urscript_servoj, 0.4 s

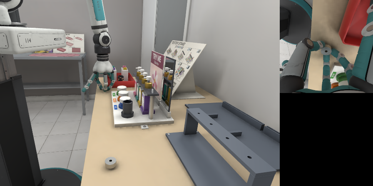R joints -44 40 130 0 10 71, 325 257 15, 0 0 -100, 89 -46 0, 22, tips 0 -19 147, 111 -36 130, 11 15 146, -11 16 147, -108 -35 134. Torso joints 764. Base. Camera 568 -597 299, -5 94 -33, 100 7 3
servoj([-0.7679, 0.6917, 2.2704, 0.0044, 0.1717, 1.2419])
rq_move(220)
set_thumb([0.000, -0.019, 0.147])
set_index([0.111, -0.036, 0.130])
set_middle([0.011, 0.015, 0.146])
set_ring([-0.011, 0.016, 0.147])
set_little([-0.108, -0.035, 0.134])
set_torso([0.764])
set_base([0.000, 0.000, 0.0000])

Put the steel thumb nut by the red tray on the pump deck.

servoj([-0.7534, 0.6160, 2.2841, 0.0047, 0.2346, 1.2010])
rq_move(244)
set_thumb([0.000, -0.010, 0.142])
set_index([0.101, -0.033, 0.139])
set_middle([0.006, 0.009, 0.142])
set_ring([-0.005, 0.008, 0.142])
set_little([-0.099, -0.032, 0.140])
